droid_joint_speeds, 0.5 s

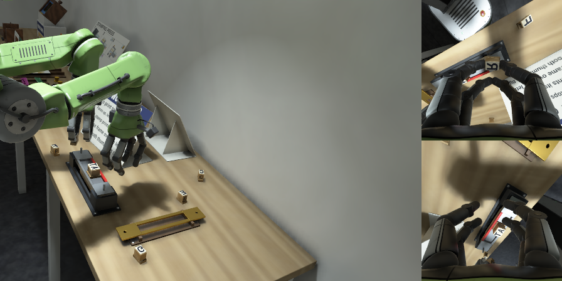R joints -15 -44 82 63 136 126 -47, 391 -114 106, -1 1 -100, -95 -31 0, 40, tips 18 -28 147, 18 28 147, -18 28 147, -18 -28 147. L joints -28 -40 72 74 129 135 29, 360 55 115, 0 2 -100, 62 79 1, 19, tips 18 18 146, 18 -17 146, -18 -4 146, -18 7 146. Torso joints 783. Base. Camera -80 -794 600, 69 59 -43, 70 -69 18

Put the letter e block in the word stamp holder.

[0.45, 0.66, -0.13, -0.70, 0.14, -0.26, -1.96, 0.68, 0.000, 0.000, 0.000, 0.000, 0.000, 0.000, 0.000, 0.000, 0.000, 0.000, 0.000, 0.000, -0.58, 0.37, 0.10, -0.55, 0.12, -0.19, -1.06, 0.97, 0.000, 0.000, 0.000, 0.000, 0.000, 0.000, 0.000, 0.000, 0.000, 0.000, 0.000, 0.000, 0.005, 0.000, 0.000, 0.000]
